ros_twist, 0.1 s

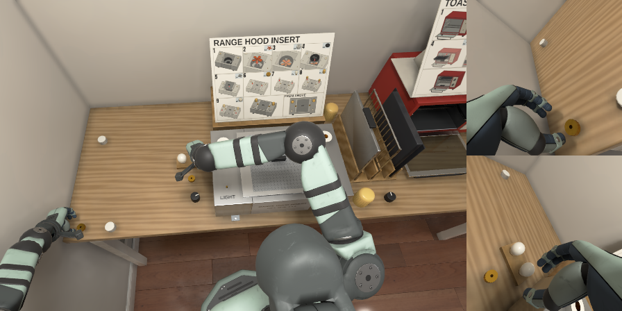R 558 -7 148, 0 -1 -100, 100 0 0, 35, tips 13 16 104, 19 63 105, 5 63 105, -8 34 55. L 546 434 72, 0 0 -100, -100 8 0, 35, tips 12 -15 104, 20 -63 106, 5 -63 105, -8 -34 55. Base. Camera 112 68 975, 44 -21 -87, -41 -91 1

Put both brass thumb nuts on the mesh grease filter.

right_twist: {linear: {x: 0.046, y: 0.074, z: -0.203}, angular: {x: 0.03, y: 0.08, z: -0.23}}
right_gripper: {position: 0.035}
right_thumb: {thumb_x: 0.000, thumb_y: 0.000, thumb_z: 0.000}
right_index: {index_x: 0.000, index_y: 0.000, index_z: 0.000}
right_middle: {middle_x: 0.000, middle_y: 0.000, middle_z: 0.000}
right_ring: {ring_x: 0.000, ring_y: 0.000, ring_z: 0.000}
left_twist: {linear: {x: 0.000, y: 0.000, z: 0.000}, angular: {x: 0.00, y: 0.00, z: 0.00}}
left_gripper: {position: 0.035}
left_thumb: {thumb_x: 0.000, thumb_y: 0.000, thumb_z: 0.000}
left_index: {index_x: 0.000, index_y: 0.000, index_z: 0.000}
left_middle: {middle_x: 0.000, middle_y: 0.000, middle_z: 0.000}
left_ring: {ring_x: 0.000, ring_y: 0.000, ring_z: 0.000}
cmd_vel: {linear: {x: 0.000, y: 0.000}, angular: {z: 0.00}}
